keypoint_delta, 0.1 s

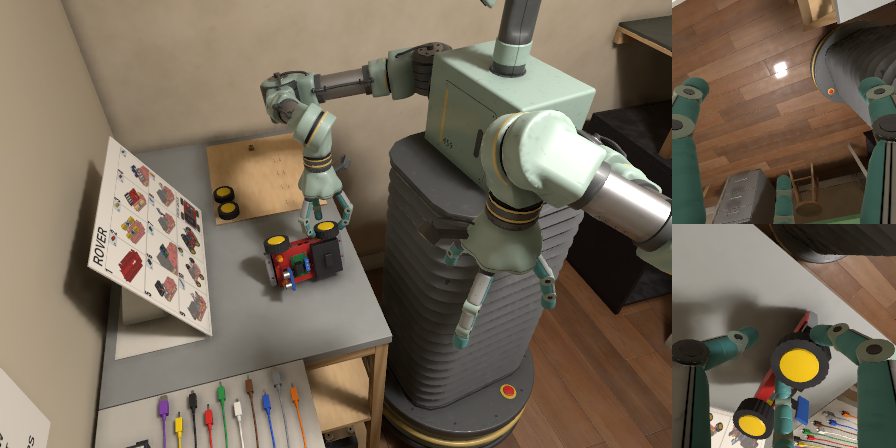R -44 718 804, 4 99 -9, 35 -10 -93, 58, tips 0 -36 147, 33 17 146, -34 18 147. L 194 512 416, 0 100 0, -41 0 91, 142, tips 0 82 147, 71 -41 147, -71 -41 147. Base. Camera 825, -2 67 74, 100 2 0

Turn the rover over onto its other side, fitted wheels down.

R490512525507500482497501510t500500500i487499497m515496497 L500500500 B500500500
